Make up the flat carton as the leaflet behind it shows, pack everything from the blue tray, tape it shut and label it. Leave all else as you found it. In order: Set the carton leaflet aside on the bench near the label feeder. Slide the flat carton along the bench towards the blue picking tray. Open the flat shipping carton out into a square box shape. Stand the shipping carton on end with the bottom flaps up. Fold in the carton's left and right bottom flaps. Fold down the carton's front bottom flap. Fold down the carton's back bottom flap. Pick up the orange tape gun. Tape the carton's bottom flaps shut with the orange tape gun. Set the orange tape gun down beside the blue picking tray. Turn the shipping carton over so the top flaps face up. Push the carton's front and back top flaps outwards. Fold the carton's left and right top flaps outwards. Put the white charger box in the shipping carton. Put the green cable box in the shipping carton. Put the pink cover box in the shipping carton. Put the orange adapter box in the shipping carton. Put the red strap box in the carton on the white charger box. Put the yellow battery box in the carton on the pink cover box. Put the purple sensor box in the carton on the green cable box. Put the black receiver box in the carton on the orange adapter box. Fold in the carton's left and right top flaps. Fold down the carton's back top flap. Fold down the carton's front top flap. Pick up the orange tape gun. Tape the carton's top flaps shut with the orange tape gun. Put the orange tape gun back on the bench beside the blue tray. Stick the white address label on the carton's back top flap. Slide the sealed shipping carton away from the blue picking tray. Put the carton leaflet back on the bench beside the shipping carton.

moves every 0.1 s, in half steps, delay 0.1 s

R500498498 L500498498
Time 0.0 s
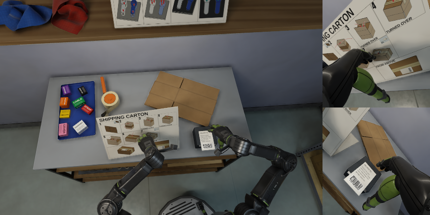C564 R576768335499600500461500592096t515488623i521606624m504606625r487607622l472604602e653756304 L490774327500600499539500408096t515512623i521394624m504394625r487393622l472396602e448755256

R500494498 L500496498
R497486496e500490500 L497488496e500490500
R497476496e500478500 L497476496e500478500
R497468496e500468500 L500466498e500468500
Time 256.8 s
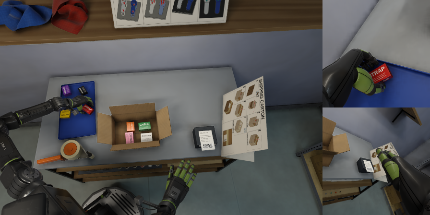C564 R518734278515595526547470583030t555604574i527644597m504654602r482645597l460622585e528722177 L387805397508599494443499418049t515483624i521420625m504419625r487418622l473416609e317726334

hold
L499500496
Lt500502500
Lt500495500i500505500m500504501r500505500l500504500
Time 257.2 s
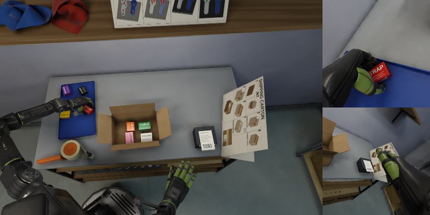C564 R518734278515595527547470583030t555604574i527644597m504654602r482645597l460622585e528722177 L387805397508600494443500418053t515487625i521419626m504419625r487418622l473416609e317726334

Lt500495500
Li500505500m500505501r500505500l500504500
Lt500496500i500506500m500505500r500505500l500504500
Lt500496500i500506500m500506500r500505500l500504500
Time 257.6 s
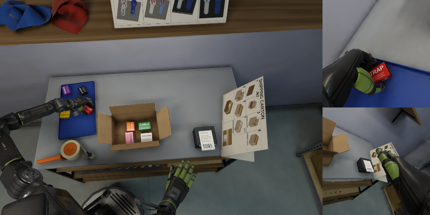C564 R518734278515595526547470583030t555604574i527644597m504654602r482645597l460622585e528722177 L387805397508600495443500418043t515482625i521425626m504423626r488424622l473421609e317726334

Lt500496500i500506500m500506500r500505500l500504500
Lt500495500i500506500m500506500r500505500l500504500
Lt500500499i500501500m500505500r500505500l500504500
Lm500505500r500502500l500504500
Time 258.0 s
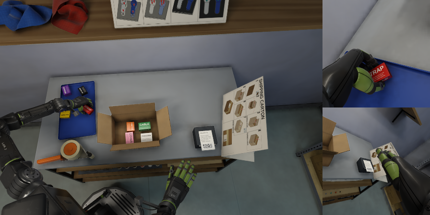C564 R518734278515595526547470583030t555604574i527644597m504654602r482645597l460622585e528722177 L387805397508600495443500418037t515481625i521429626m504429625r487430622l473427609e317726334

Li500500499m500505500r500500499l500504500
Lt500498500i500503499m499500500r500501500l500507500
Lt500492499i500506499m500501499r500501500
Lt501486498i500508499m500502499r500501500
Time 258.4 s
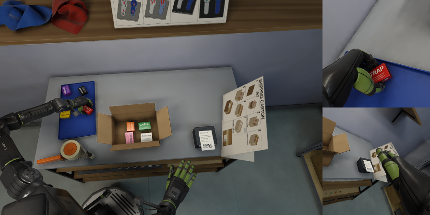C564 R518734278515595526547470583030t555604574i527644597m504654602r482645597l460622585e528722177 L387805397508600494443500418036t515482624i521431625m504430625r487430622l473433609e317726334

Lt501483497i500508498m500503499r500502499
Li500508498r500503499
Li500509498m500504499
Lr500502500
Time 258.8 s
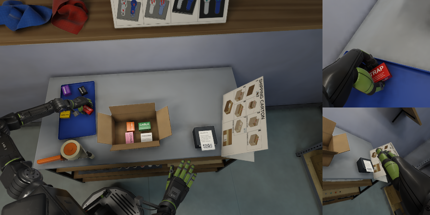C564 R518734278515595526547470583030t555604574i527644597m504654602r482645597l460622585e528722177 L387805397508600494443500418034t516480624i521431625m504431625r487431622l473434609e317726334

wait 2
L499458496
L503416495
L519392489502504498500
L537392479500510498500
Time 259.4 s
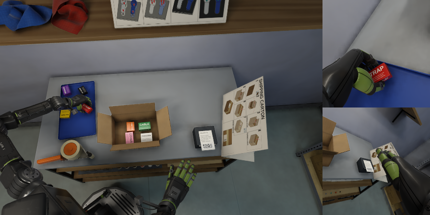C564 R518734278515595526547470583030t555604574i527644597m504654602r482645597l460622585e528722177 L388794397508600494443500418034t516480624i521431625m504431625r487431622l473434609e315720332

L552392470500514500500
L562394467500518500500
L564396467500518500500
L566396466500518500500
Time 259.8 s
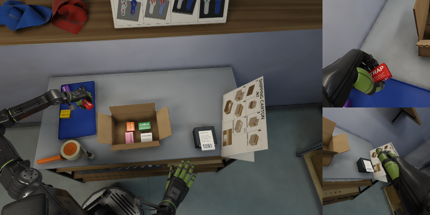C564 R518734278515595526547470583030t555604574i527644597m504654602r482645597l460622585e528722177 L401768390508599493433500426034t516480624i521431625m504431625r487431622l473434609e317721334

L570402464500520500500e546532536
L573408459500520500500e565528545
L581416456500522500500e580528549
L588424453500524500500e596524551
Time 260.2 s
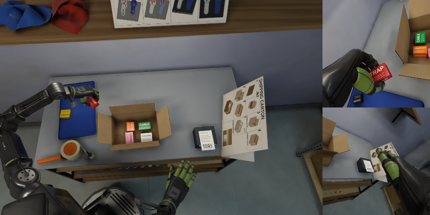C564 R518734278515595526547470583030t555604574i527644597m504654602r482645597l460622585e528722178 L415750383507599493424500435034t516480624i521431625m504431625r487431622l473434609e330728343

L594434452500526500500e600512546
L598446450500526500500
L601466445500528500500
L603484445500530500500
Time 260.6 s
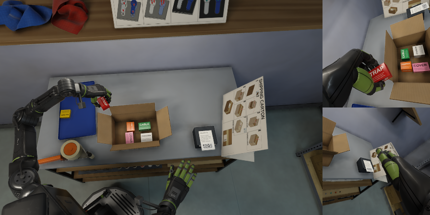C564 R518734278515595526547470583030t555604574i527644597m504654602r482645597l460622585e528722177 L436737373505599491413500451034t516480624i521431625m504431625r487431622l473434609e353730352

L603504445500528500500
L602522447500528500500
L596544450500526500500
L590560453500524498500t499486497i499509498m500503500r501503499
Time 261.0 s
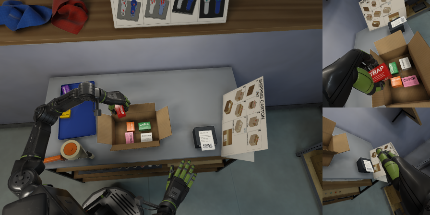C564 R519734278515595526547470583030t555604574i527644597m504654602r482645597l460622585e528722177 L459740361502600490404499471034t516480624i521431625m504431625r487431622l473434609e373733354

L585572456500524498500
L577580459500522498500
L558594466500514498500
L539604474500508498500
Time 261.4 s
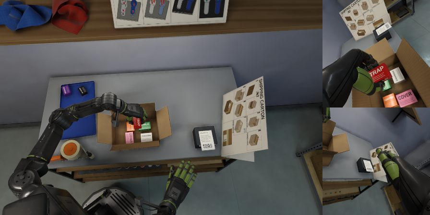C564 R519734278515595527547470583030t555604574i527644597m504654602r482645597l460622585e528722177 L479760351501599489401499489034t515480624i521431625m504431625r488431621l473434609e385741350

L522608483e504546483
L510606488
L501600494
L498588498
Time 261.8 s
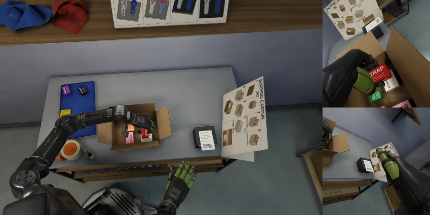C564 R519734278515595527547470583030t555604574i527644597m504654602r482645597l460622585e528722177 L483781348501599489400500490034t515480624i521431625m504431625r488431621l473434609e384752346

L498570500
L498550500
L496526501
hold
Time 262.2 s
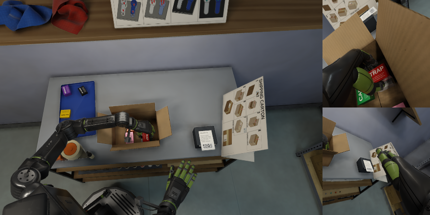C564 R519734278515595527547470583030t555604574i527644597m504654602r482645597l460622585e528722177 L483795348501599489400500490034t515480624i521431625m504431625r488431621l473434609e383757344

hold
Lt501485497r500502500
hold
hold
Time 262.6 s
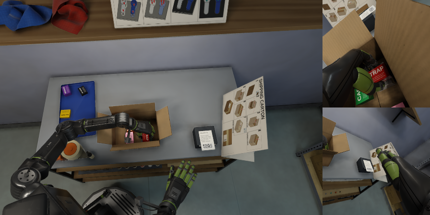C564 R519734278515595527547470583030t555604574i527644597m504654602r482645597l460622585e528722177 L482795348501599490400500490034t515480624i521431625m504431625r488431622l473434609e383757344

L496500501
L494500501
hold
L496500501
hold
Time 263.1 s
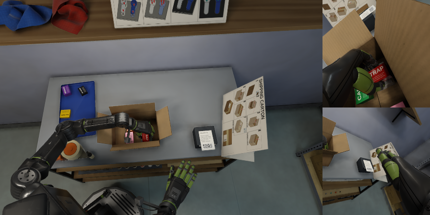C564 R519734278515595527547470583030t555604574i527644597m504654602r482645597l460622585e528722177 L482795349501599490400500490034t515480624i521431625m504431625r488431622l473434609e383757344

hold
Lt500491499i500506499m500502500
Lt500499500i500501500m500501500r500501500
Lt500502500i500498500m500498500r500498500l500498500
Lt500503500i500496500m500496500r500496500l500496500
Lt500507500i500490500m500489500r500493500l500489500
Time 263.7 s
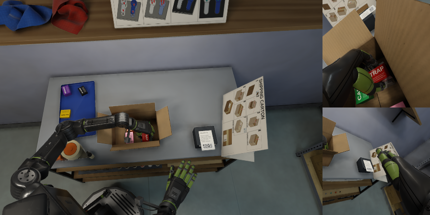C564 R519734278515595527547470583030t555604574i527644597m504654602r482645597l460622585e528722177 L482795349501599490400500490039t515483624i521428626m504429625r488429622l473432609e383757344

Lt500519499i500480499m500478500r500483500l499478500
Lt500514500i500483500m500477500
Lt500508500m500478499r500486500l501488499
Li500497500m500490499l501495498
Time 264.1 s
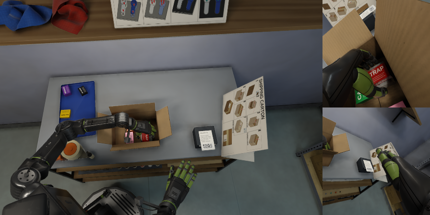C564 R519734278515595527547470583030t555604574i527644597m504654602r482645597l460622585e528722177 L482796349501599490400500490074t515498624i521410626m504406625r488413622l472411609e383757344

Lt500499500m500502500
Lt500499500m500507501
hold
L498484500
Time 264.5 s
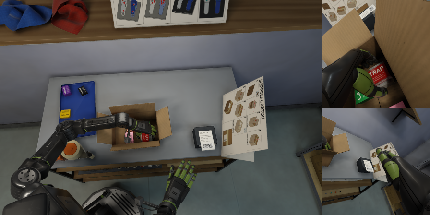C564 R519734278515595527547470583030t555604574i527644597m504654602r482645597l460622585e528722177 L482796349501599489400500490072t515497624i521410625m504409625r488409622l473412609e383757344

L498448500
L494414503
L489392510
L480386515
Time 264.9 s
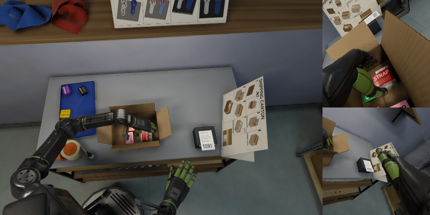C564 R519734278515595527547470583030t555604574i527644597m504654602r482645597l460622585e528722177 L481780350501599490401500490072t515497624i521410625m504410625r488409622l473412609e384750347

L468390519500496502500
L449406523500486502500
L421428527502476502500e438464519
L398450533502468502500
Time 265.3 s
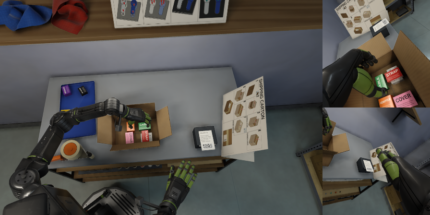C564 R519734278515595527547470583030t555604574i527644597m504654602r482645597l460622585e528722177 L468759356501600491403499477072t515497624i521410625m504410625r488409622l473412609e376741352

L386464534500462502500
L382474535500460502500
L380482535503460504500
L381488533503458504500
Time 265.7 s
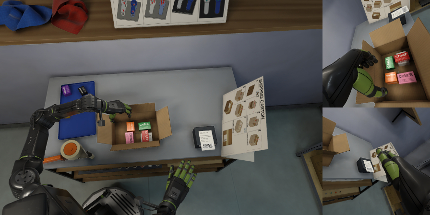C564 R518734278515595527547470583030t555604574i527644597m504654602r482645597l460622585e528722177 L445754363503600493412499452072t515497624i521410625m504410625r488409622l473412609e353737351

L381496533500458502500
L382504535500460502500
L382510535501460504500
L381516533503460504500
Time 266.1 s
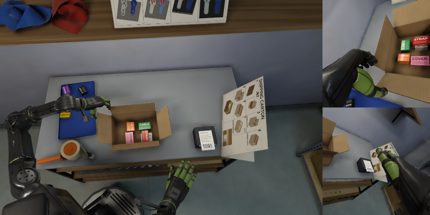C564 R518734278515595527547470583030t555604574i527644597m504654602r482645597l460622585e528722177 L416755372503600495434498425072t515497624i521410625m504410625r488409622l473412609e329729343

L383524533503460504500
L385530532503460504500
L387536532502460502500
L389542532502462502500e455426440
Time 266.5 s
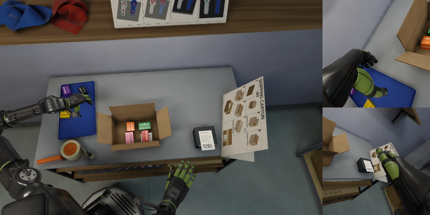C564 R518734278515595527547470583030t555604574i527644597m504654602r482645597l460622585e528722177 L394761378502600497457499410072t515497624i521410625m504410625r488409622l473412609e311712328

L391548532501462504500e467448450
L393552531503462504500
L397560531502464502500
L399564529502464502500
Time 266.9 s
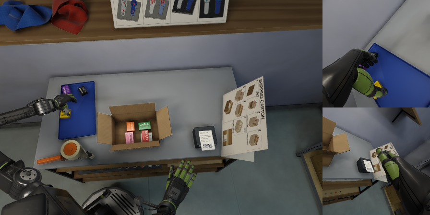C564 R518734278515595527547470583030t555604574i527644597m504654602r482645597l460622585e528722177 L371773385501600499483499401072t515497624i521410625m504410625r488409622l473412609e306702319

L399564529503464504500
L415552524503470504500
L455526512
L488506502
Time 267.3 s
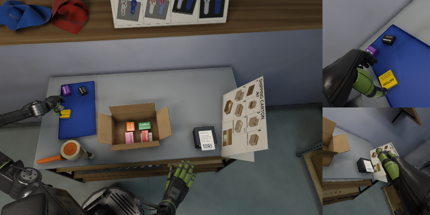C564 R518734278515595526547470583030t555604574i527644597m504654602r482645597l460622585e528722177 L354784391500600500504500400072t515497624i521410625m504410625r488409622l473412609e306701318

hold
hold
L502498498500500500500
L502500498t500498500i500502500m500502500r500502499l499497499
L502522498t500495500m500501500
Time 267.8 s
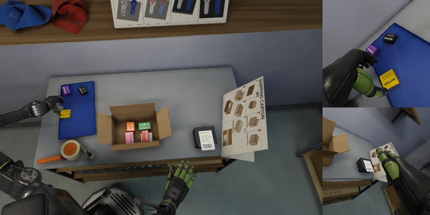C564 R518734278515595526547470583030t555604574i527644597m504654602r482645597l460622585e528722177 L354784390500600500504500400072t515497624i521410625m504410625r488409622l473412609e306701318

L502552498t500498500m500502500
L500570498m500501500
L500572498
L500562498
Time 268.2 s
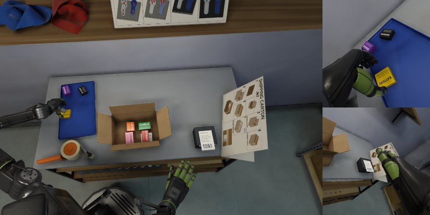C564 R518734278515595527547470583030t555604574i527644597m504654602r482645597l460622585e528722177 L354798390500600500503500400067t515494624i521412625m504411625r488411621l473411609e308707323

L502548498
L500528498
hold
hold
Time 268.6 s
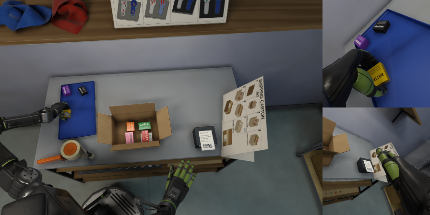C564 R518734278515595527547470583030t555604574i527644597m504654602r482645597l460622585e528722177 L354805391500600500503500400067t515495624i521412625m504412625r488411621l473411609e309710325

hold
Lt500497500i500504500m500503500r500504500l500501500
Lt500495500i500505500m500505500r500506500l500503500
Li500505500
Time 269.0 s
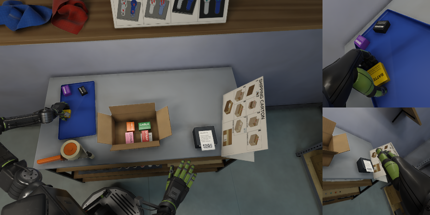C564 R518734278515595527547470583030t555604574i527644597m504654602r482645597l460622585e528722177 L354805390500600500503500400065t515494624i521414625m504413625r488414621l474414610e309710325

Lt500495500i500505500m500505500r500505500l499500499
Lt500495500i500505500m500505500r500505500l499498499
Lt500495500i500505500r500505500l499497498
Lt500499500i500505500m500505500r500505500l499492498
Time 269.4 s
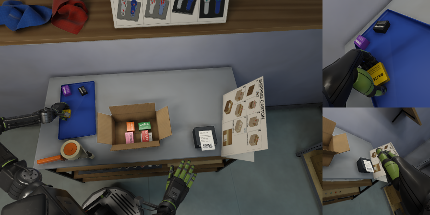C564 R518734278515595527547470583030t555604574i527644597m504654602r482645597l460622585e528722177 L354805390500600500503500400057t515491624i521418625m504420625r488421621l474418611e309710325

Li500505500m500504500r500505500
Li500505500m500504500
Li500501500m500504500r500504500
Lm500504500r500504500
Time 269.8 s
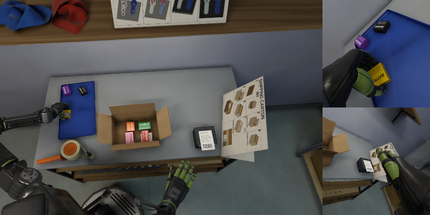C564 R518734278515595527547470583030t555604574i527644597m504654602r482645597l460622585e528722177 L354805391500600501503501400054t515492624i521420625m504425625r488426621l473410609e309710325

Li500499500m500504500r500504500
Lm500504500r500504500
Lt500496500i500501500m500499500r500499500
Lt500490500i500504500m500501500r499500500
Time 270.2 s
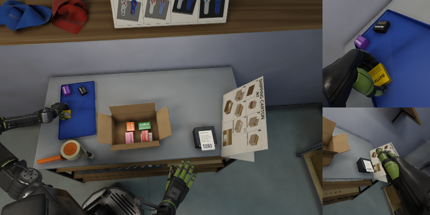C564 R518734278515595527547470583030t555604574i527644597m504654602r482645597l460622585e528722177 L354805390500600501503501400053t515492624i521420625m504426625r488428621l473410609e309710325

Lt500484499i500507499r500501500
Lt500483499i500508499m500503499
Lt500484499i500506500m500506499
Li500505500m500507499r500504499
hold
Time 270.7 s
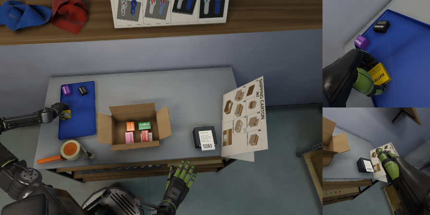C564 R518734278515595527547469583030t555604574i527644597m504654602r482645597l460622585e528722177 L354805390500600500503500400048t516489625i521424625m504426625r487427622l473410609e309710325

Lt500484498
L500500498
L500468498
L502428498500502500500
L523402491500510500500
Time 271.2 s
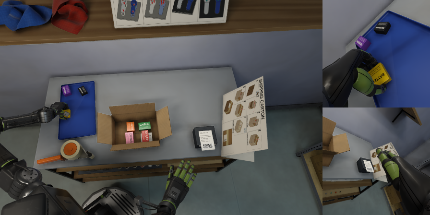C564 R518734278515595526547470583030t555604574i527644597m504654602r482645597l460622585e528722177 L354798390500600500503500400048t516488624i521424625m504426626r487428621l473410609e308707323

L551402477500522500500
L574410467500530500500
L588414465500536500500
L594418464500538500500t498485498
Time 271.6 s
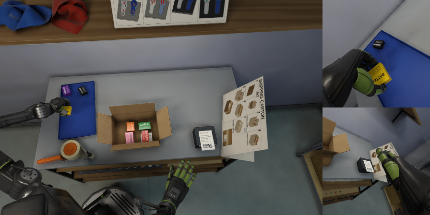C564 R518734278515595526547470583030t555604574i527644597m504654602r482645597l460622585e528722177 L369779385500600500482500402048t516488624i521424625m504426626r487428621l473410609e306701319

L596424462500540500500
L599432460500542500500e510534525
L603436457500544500500e522550539
L605442457500544500500
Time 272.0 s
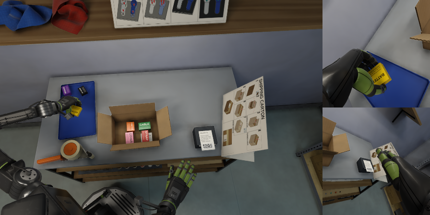C564 R518734278515595526547470583030t555604574i527644597m504654602r482645597l460622585e528722177 L391763376499600501452500412048t516488624i521424625m504426626r487428621l473410609e309708324

L607452456498544500500
L611456458500546498500
L615464455500548498500e587582570
L615476453500548500500
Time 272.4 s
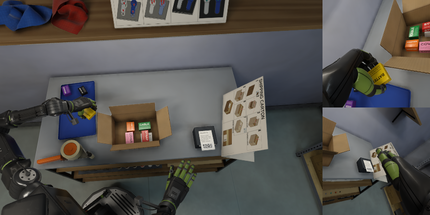C564 R518734278515595526547470583030t555604574i527644597m504654602r482645597l460622585e528722178 L418754366500600500422500437048t516488624i521424625m504426626r487428621l473410609e324726339

L617484453500548500500
L617496453500548500500
L617506453500548500500
L611520454500546498500
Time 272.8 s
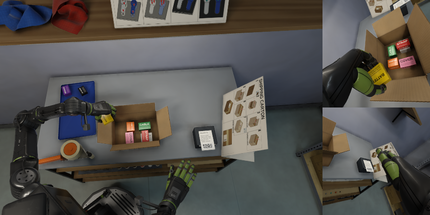C564 R519734278515595526547470583030t555604574i527644597m504654602r482645597l460622585e528722177 L444754356499600500405499469048t516488624i521424625m504426626r487428621l473410609e349737350

L603532455500542498500
L574556463502532498500
L540582470502520498500
L511602478500510498500
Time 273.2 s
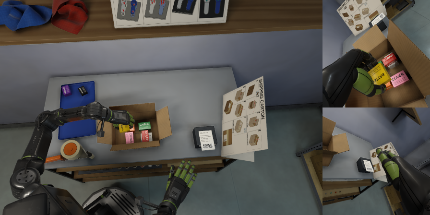C564 R519734278515595527547470583030t555604574i527644597m504654602r482645597l460622585e528722177 L458766350499600500401499489048t516488624i521424625m504426626r487428621l473410609e363745350

L496610486t497485498m501507498r501503499
L493604493
L495594497500498500500
L498574500e490522487
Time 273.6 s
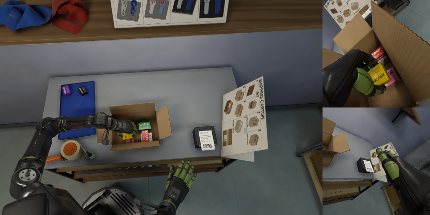C564 R518734278515595527547469583030t555604574i527644597m504654602r482645597l460622585e528722177 L457792347499600500400499490048t514489624i521424625m504426626r488427621l473410609e359754345

L498556500
L498530500
L498510498
Lt500484498r500503500
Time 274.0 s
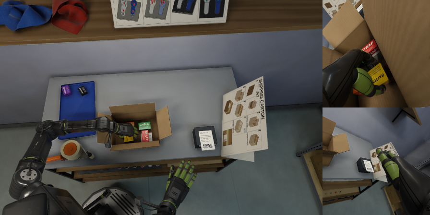C564 R518734278515595527547469583030t555604574i527644597m504654602r482645597l460622585e528722177 L457797348500600500400500490048t514489624i521425625m504426625r488427621l473410609e358757344

hold
Lt500486499m500506499r500502500
Lt500494500i500502500m500503500r500501500
Lt500501500i500499500m500499500r500499500l500499500
Lt500503500i500497500m500497500r500497500l500497499
Lt500504500i500495500m500495500r500495500l500495498
Lt500513500i500484500m500482500r500485500l500492497
